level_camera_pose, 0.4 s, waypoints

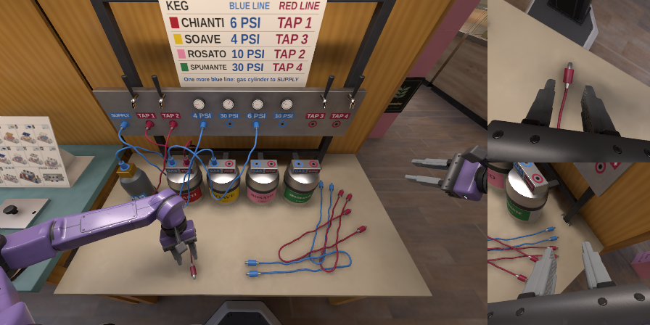R 478 400 328, -32 64 70, 45 -55 71, 38. L -182 649 176, 12 92 -36, -94 0 -33, 38. Base. Head 1 48. Camera 739, 0 74 67, 100 0 0
R620600332468564570545445571038 L454662294512592464406500467038 B500500500 E500500

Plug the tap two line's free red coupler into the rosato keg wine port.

R619600332 L456680290517588455406500465038
